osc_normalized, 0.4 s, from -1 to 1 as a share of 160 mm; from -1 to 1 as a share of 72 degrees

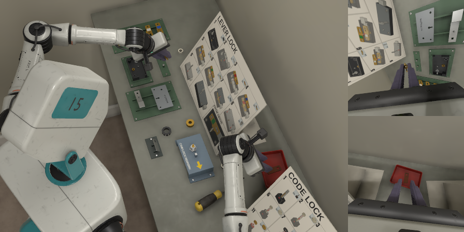R 629 -223 77, 51 -20 -83, -37 -93 0, 30. L 646 317 128, 53 7 -84, -79 41 -47, 12. Base. Camera -56 -583 1546, 33 41 -85, 76 -65 -1

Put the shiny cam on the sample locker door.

[-0.450, 0.398, 0.205, 0.052, 0.127, -0.002, -0.08, 0.000, 0.000, 0.000, 0.000, 0.000, 0.000, 1.00, 0.000, 0.000, 0.000]
